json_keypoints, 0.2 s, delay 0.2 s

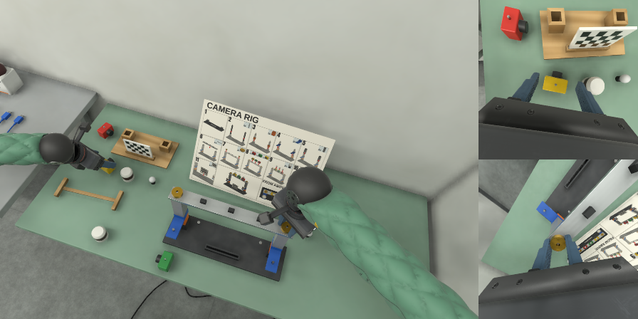R 601 -398 236, 0 0 -100, 58 81 0, 27. L 714 237 60, 48 -14 -87, -27 -96 0, 72. Base. Camera 271 -312 978, 54 10 -83, 29 -95 8
{"right": {"points": [601.1, -397.9, 355.6, 587.6, -417.0, 235.6, 614.9, -378.7, 235.6]}, "left": {"points": [657.0, 253.7, 164.4, 701.8, 193.1, 60.3, 727.1, 281.6, 60.3]}, "base": [0.0, 0.0, 0.000]}

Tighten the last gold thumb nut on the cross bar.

{"right": {"points": [601.3, -397.3, 355.9, 589.3, -411.9, 235.9, 613.3, -382.5, 236.0]}, "left": {"points": [657.0, 254.3, 161.3, 701.8, 193.6, 57.2, 727.1, 282.1, 57.2]}, "base": [0.2, 0.0, 0.000]}
